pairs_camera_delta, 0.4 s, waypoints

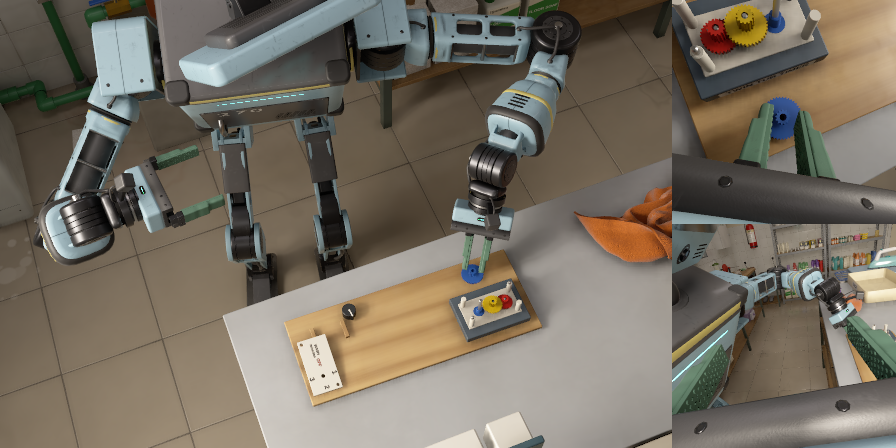R -224 -81 1601, 90 -37 25, 44 72 -53, 110. L 268 77 1823, -10 89 44, -97 -19 16, 21. Camera 1659, -5 -51 -86

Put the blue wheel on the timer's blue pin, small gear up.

R: position x=+0 y=+0 z=+0 | L: position x=-2 y=+12 z=+6 rotation rx=-0.1 ry=-0.2 rz=-0.4
